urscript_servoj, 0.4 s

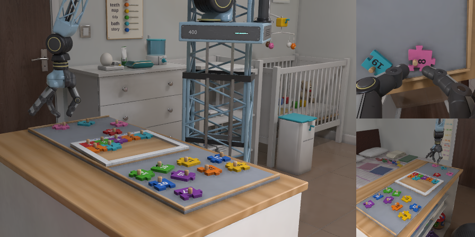R joints 40 60 -18 101 39 26 -38, 443 -525 76, 0 1 -100, 68 -73 -1, 22, tips 0 -24 176, 30 125 157, 0 22 178, -30 122 159. Torso joints 765. Base. Camera 1973 451 480, -93 -29 -24, -30 95 1
servoj([0.7020, 1.0533, -0.3124, 1.7592, 0.6766, 0.4465, -0.6672])
rq_move(218)
set_thumb([0.000, -0.024, 0.176])
set_index([0.030, 0.125, 0.157])
set_middle([0.000, 0.022, 0.178])
set_ring([-0.030, 0.122, 0.159])
set_torso([0.765])
set_base([0.000, 0.000, 0.0000])

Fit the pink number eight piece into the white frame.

servoj([0.7070, 1.0637, -0.3054, 1.7567, 0.6747, 0.4289, -0.6789])
set_thumb([0.000, -0.023, 0.176])
set_index([0.030, 0.126, 0.156])
set_middle([0.000, 0.021, 0.178])
set_ring([-0.030, 0.126, 0.156])
set_base([0.000, 0.000, -0.0005])
